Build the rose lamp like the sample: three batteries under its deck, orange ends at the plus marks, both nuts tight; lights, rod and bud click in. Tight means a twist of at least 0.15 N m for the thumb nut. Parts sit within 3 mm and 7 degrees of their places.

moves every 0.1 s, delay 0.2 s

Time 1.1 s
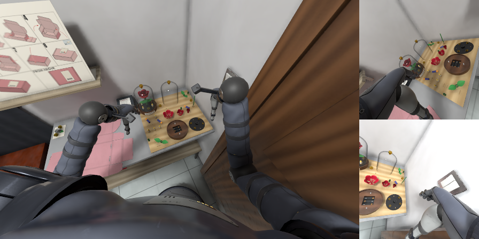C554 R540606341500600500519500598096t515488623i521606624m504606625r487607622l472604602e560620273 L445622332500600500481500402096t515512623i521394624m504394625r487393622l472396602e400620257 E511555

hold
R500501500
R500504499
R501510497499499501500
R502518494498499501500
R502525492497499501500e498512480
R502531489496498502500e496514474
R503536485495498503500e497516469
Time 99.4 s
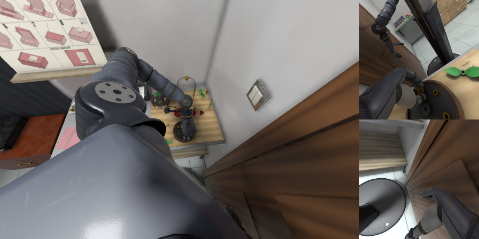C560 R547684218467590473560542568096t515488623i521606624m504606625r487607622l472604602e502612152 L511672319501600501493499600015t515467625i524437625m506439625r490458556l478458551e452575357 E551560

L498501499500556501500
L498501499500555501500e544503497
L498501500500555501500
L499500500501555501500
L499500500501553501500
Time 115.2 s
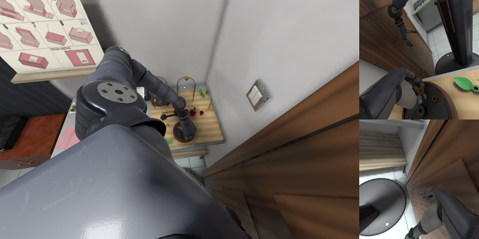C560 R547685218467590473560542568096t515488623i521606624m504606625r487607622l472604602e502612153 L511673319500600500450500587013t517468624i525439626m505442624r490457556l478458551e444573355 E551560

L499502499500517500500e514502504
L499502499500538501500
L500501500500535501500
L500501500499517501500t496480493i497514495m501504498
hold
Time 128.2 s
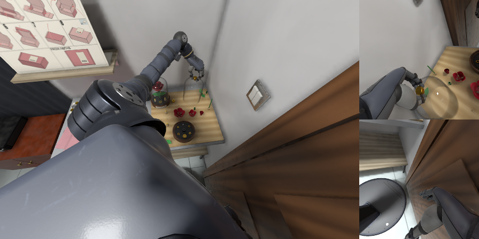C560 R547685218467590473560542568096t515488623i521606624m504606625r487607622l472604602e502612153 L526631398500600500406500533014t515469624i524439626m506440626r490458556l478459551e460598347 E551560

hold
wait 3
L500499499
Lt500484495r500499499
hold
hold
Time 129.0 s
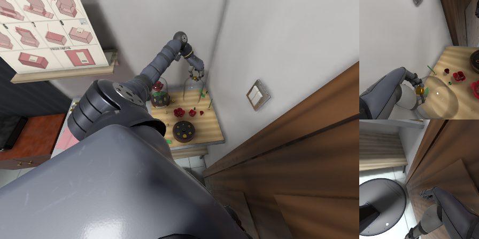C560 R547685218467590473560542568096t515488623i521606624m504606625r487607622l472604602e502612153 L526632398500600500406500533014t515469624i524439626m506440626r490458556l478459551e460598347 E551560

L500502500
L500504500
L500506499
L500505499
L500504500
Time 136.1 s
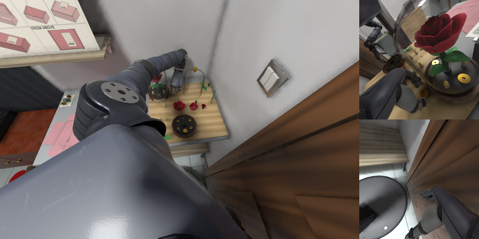C560 R547685218467590473560542568096t515488623i521606624m504606625r487607622l472604602e502612153 L491656394488599502518500598032t515477625i523430625m506429626r490460566l478461560e464586355 E551560

L499506500
L500504500
hold
hold
Lt500495500i500504500m500505500
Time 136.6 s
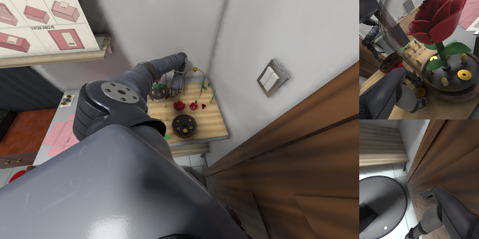C560 R547685218467590473560542568096t515488623i521606624m504606625r487607622l472604602e502612153 L491661393488599502518500598032t515477625i523430625m507429626r490460566l478461560e467587354 E551560

Lt500494500i500505500m500506500
Lt500494500
Lt500495500i500505500m500506500
Lt500496500i500505500m500506500
Lt500495500i500505500m500506500
Lt500497499i500501500m500502499
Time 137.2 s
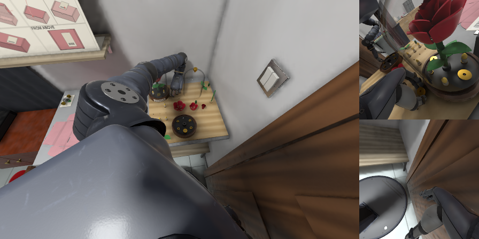C560 R547685218467590473560542568096t515488623i521606624m504606625r487607622l472604602e502612153 L491661393488599502518500598020t515470625i523436625m507436626r490460566l478461560e467587354 E551560

Lt500491497i500502499m500503498r500500498l501500498
Lt501486495i499505498m499505497r500500497
Lt501489497i499505498m499505498l501500497
Lt501491498r500500497l501500497
Lt500492498m500505498r500500497
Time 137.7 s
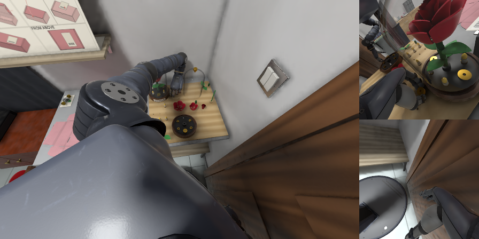C560 R547685218467590473560542568096t515488623i521606624m504606625r487607622l472604602e502612153 L491661393488599502518500598016t515468624i524437626m506438626r490460565l479461559e467587354 E551560

Lr500500497l501500498
Lt500490497r500500497l500500498
hold
R500499500 L500499500r500499497l500500498
R500495500e500495500 L500495500l500499498e501495500
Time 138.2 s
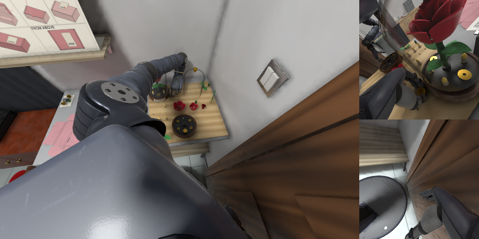C560 R547685218467590473560542568096t515488623i521606624m504606625r487607622l472604602e502612153 L491661393488599502518500598015t515468624i524438625m506438625r490460561l479461555e467587354 E551560

R500488500e500487500 L500487500r500499498e501487500
R500480500e500480500 L500480500r500499498l500499499e500480500
R500475500e500478499 L500475500e498477501
R500473500e499478499 L500473500e497477501
R500477499e499479500 L500476499r499499499l500499499e498478500
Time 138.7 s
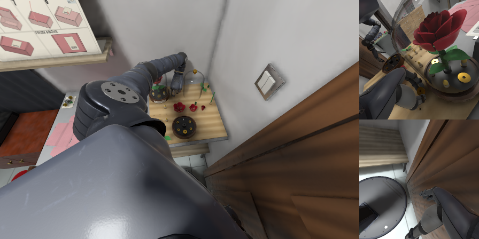C560 R547684218467590473560542568096t515488623i521606624m504606625r487607622l472604602e502612153 L491660394488599502518500598015t515468624i524438625m506438625r490459557l479460552e467587354 E551560

R500480499e500479500 L500479499e500479500
R500481500e501479500 L500481500e502479500
R500485500e501480501 L500485500e505481499
R500492500e501488501 L500492500e504488499
hold
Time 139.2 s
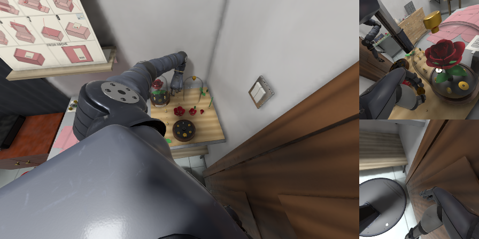C560 R547683218467590473560542568096t515488623i521606624m504606625r487607622l472604602e502612152 L491659394488599502518500598015t515468624i524438625m506438625r490458556l478459551e466587355 E551560

hold
hold
hold
L502494495500497500500
L504491489500492500500
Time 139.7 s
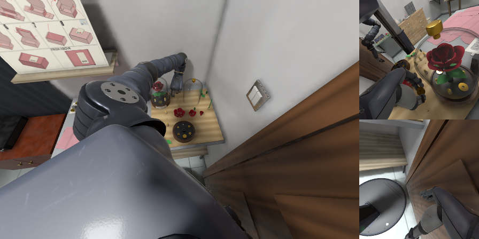C560 R547685218467590473560542568096t515488623i521606624m504606625r487607622l472604602e502612153 L491661394488599502518500598015t515468624i524438625m506438625r490458556l478459551e467587354 E551560

L507493478500485500500
L510496468500478500500
L513499458500473500500
L516501450500469499500t501488496i499506498m500506497r500499500
L518503446500467499500t501487496i499507498
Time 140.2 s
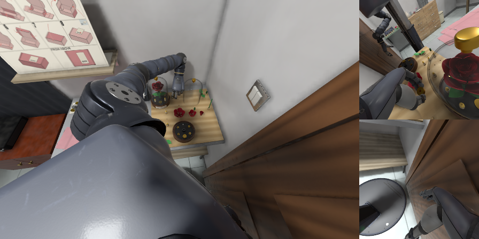C560 R547685218467590473560542568096t515488623i521606624m504606625r487607622l472604602e502612153 L494658385487599500497499600015t515468624i524438625m506438625r490458556l478459551e456588353 E551560

L518506446499466499500
L518509447499466499500e463488488
L517511449499467499500
L514512455500471499500
L512514464500476499500
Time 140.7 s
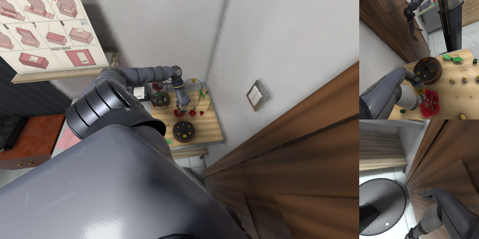C560 R547685218467590473560542568096t515488623i521606624m504606625r487607622l472604602e502612153 L503661357489599493441499581015t515468624i524438625m506438625r490457556l478459551e433586345 E551560

L508514478500483499500
L504513490500490499500
L501508497
hold
hold
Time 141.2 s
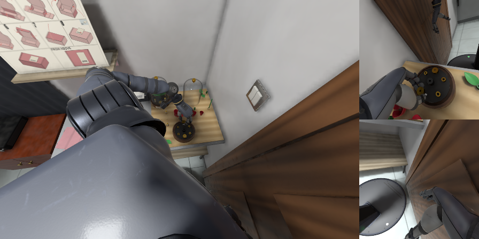C560 R547685218467590473560542568096t515488623i521606624m504606625r487607622l472604602e502612153 L508667340493599490415500552015t515468624i524438625m506438625r490457556l478459551e425584342 E551560

L500500500
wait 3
L499501501
L498502502499500500500
L498504501
L499505500
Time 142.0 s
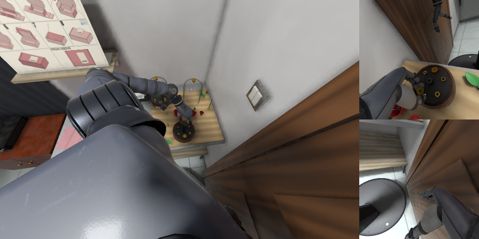C560 R547685218467590473560542568096t515488623i521606624m504606625r487607622l472604602e502612153 L508669340494599490414500552015t515468624i524438625m506438625r490457556l478459551e425585341 E551560

L500505500
L501504500
L501504500
L500504500
L500503500
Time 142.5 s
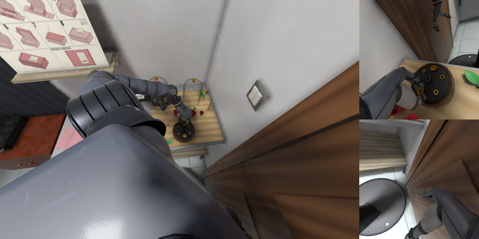C560 R547685218467590473560542568096t515488623i521606624m504606625r487607622l472604602e502612153 L508671341494599489414500552015t515468624i524438625m506438625r490457556l478459551e426586341 E551560

L500502500
hold
hold
L500501500
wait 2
Lt500493498i499504499m500502499
Lt500499500i500501500m500501500
Lt500502500i500498500m500499500
Lt500503500i500497500m500497500
Lt500503500i500496500m500496500
R500500500 Lt500506500i500494500m500493500r500501502l500501501
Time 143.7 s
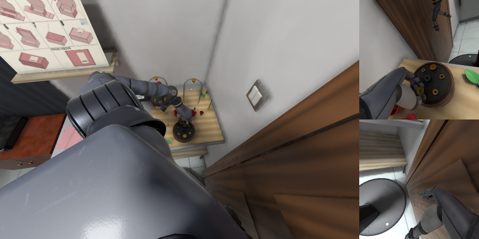C560 R547685218467590473560542568096t515488623i521606624m504606625r487607622l472604602e502612153 L508672341494599489414500552017t516469624i524437625m506438625r490457556l478459551e426587340 E551560

Lr500500504l500501504
Lr500501504l500501503
Ll501501505
Lr500503504l501501504
L500499499503500499500r500502504l501501504
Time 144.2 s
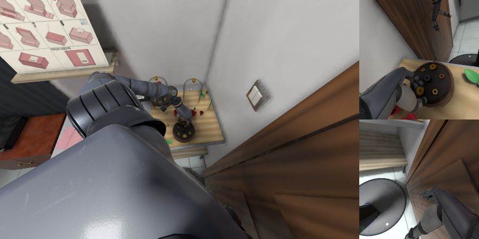C560 R547685218467590473560542568096t515488623i521606624m504606625r487607622l472604602e502612153 L508673341494599489414500552030t515476624i524430625m506431625r490458560l478460554e426588340 E551560

L500496498509500495500r500501504
L499495498510500494500m500499500l500500502
Lr500500502
hold
hold
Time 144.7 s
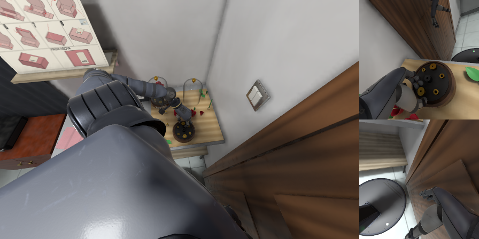C560 R547685218467590473560542568096t515488623i521606624m504606625r487607622l472604602e502612153 L508672341499600499414500552031t515476624i524430625m506430625r490460565l479461559e423584340 E551560

Lt500499500i500502500m500502500
L500500499t500496499m500501500l501500499
L500500499t500499500m500502500l501500500
Lt500497500
Lt500501500
